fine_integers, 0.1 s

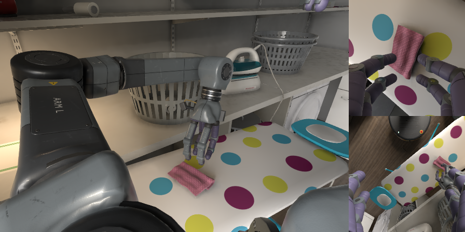R 449 -52 465, 0 0 -100, 0 100 0, 151, tips 22 -87 176, 22 87 176, -22 87 176, -22 -87 176. L 552 217 39, -31 12 -94, 90 -30 -33, 39, tips 22 29 176, 22 -29 176, -22 -29 176, -22 29 176. Camera 15 187 464, 86 17 -47, 19 -98 -1
44859,-5180,46506,3,-31412,-6,15130,2211,-8741,17600,2211,8722,17606,-2211,8722,17606,-2211,-8721,17606,55174,21692,3921,-23106,-16622,2619,3850,2211,2871,17646,2211,-2899,17609,-2211,-2886,17605,-2211,2858,17583

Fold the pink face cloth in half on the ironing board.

44933,-5260,46477,-2,-31413,-7,15130,2211,-8739,17601,2211,8718,17607,-2211,8718,17607,-2211,-8718,17607,54945,21862,4868,-22343,-18503,2332,3848,2211,2936,17631,2211,-2892,17616,-2211,-2944,17627,-2211,2867,17575
